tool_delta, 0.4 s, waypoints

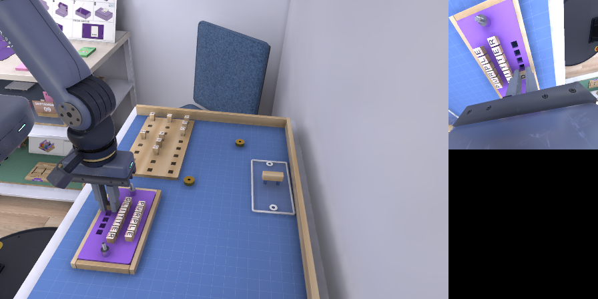R -201 471 435, 0 100 0, -100 0 8, 12. Base. Camera 518, 3 60 80, 100 -5 0

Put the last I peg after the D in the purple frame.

R500501500500500500515 B500500500
